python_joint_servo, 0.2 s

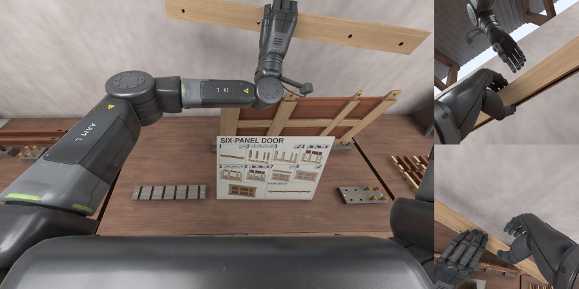R joints 118 29 -70 62 73 -101 40, 564 -227 618, 1 6 -100, 99 -17 0, 48, tips 15 15 125, 21 78 125, 4 79 125, -12 79 121, -27 81 109. L joints 89 -4 -93 82 -38 -78 98, 570 -177 537, 98 -17 -4, -2 7 -100, 42, tips 15 -17 124, 21 -74 125, 4 -75 126, -12 -75 122, -27 -70 109. Torso joints 387. Base. Head 0 55. Camera 64 -1 670, 57 0 -82, 0 -100 0
right.servo_j([2.060, 0.513, -1.226, 1.082, 1.273, -1.762, 0.690])
right.gripper.move(0.048)
right.move_thumb(0.015, 0.015, 0.125)
right.move_index(0.021, 0.078, 0.125)
right.move_middle(0.004, 0.079, 0.125)
right.move_ring(-0.012, 0.079, 0.121)
right.move_little(-0.027, 0.081, 0.109)
left.servo_j([1.547, -0.074, -1.631, 1.424, -0.655, -1.369, 1.710])
left.gripper.move(0.042)
left.move_thumb(0.015, -0.017, 0.124)
left.move_index(0.021, -0.074, 0.125)
left.move_middle(0.004, -0.075, 0.126)
left.move_ring(-0.012, -0.075, 0.122)
left.move_little(-0.027, -0.070, 0.109)
torso.move(0.387)
base.move(0.000, 0.000, 0.000)
head.move(-0.001, 0.958)

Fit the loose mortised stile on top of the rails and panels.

right.servo_j([2.060, 0.512, -1.226, 1.080, 1.273, -1.761, 0.690])
left.servo_j([1.563, -0.095, -1.622, 1.401, -0.668, -1.356, 1.708])
left.gripper.move(0.027)
left.move_thumb(0.018, -0.059, 0.110)
left.move_index(0.020, -0.052, 0.119)
left.move_middle(0.004, -0.061, 0.121)
left.move_ring(-0.012, -0.068, 0.120)
left.move_little(-0.028, -0.070, 0.109)
